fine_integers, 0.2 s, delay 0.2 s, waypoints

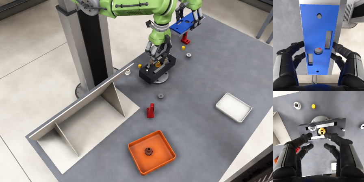R 510 -18 156, 0 0 -100, 13 99 0, 31, tips 18 -24 147, 18 23 147, -18 23 147, -18 -23 147. L 473 239 187, 0 0 -100, -100 0 0, 69, tips 18 42 146, 18 -43 146, -18 -43 146, -18 42 146. Base. Camera 949 -594 828, -43 43 -80, 70 71 1
50954,-1822,15612,1998,31311,24,3125,1818,-2386,14699,1842,2338,14667,-1842,2343,14661,-1842,-2331,14678,47324,23885,18724,22209,-22180,7,6877,1819,4175,14623,1842,-4302,14636,-1842,-4300,14633,-1842,4172,14569,0,0,0

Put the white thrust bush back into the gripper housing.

44624,-6816,14612,2149,31363,-22,3167,1818,-2404,14716,1842,2366,14673,-1842,2328,14673,-1842,-2279,14679,47183,23743,18924,22304,-22129,-46,5414,1829,255,13434,1842,1272,12437,-1842,1276,12436,-1942,-1214,12183,31,27,1
